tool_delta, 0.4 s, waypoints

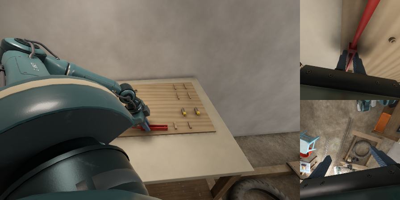R 489 188 -205, 0 100 0, -58 0 81, 110. L -12 526 434, 37 93 0, -1 0 100, 18. Base. Head 54 40. Camera 556, 0 64 76, 100 0 0

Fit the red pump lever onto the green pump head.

R500500500 L491501479500500501482 B500500500 E500500
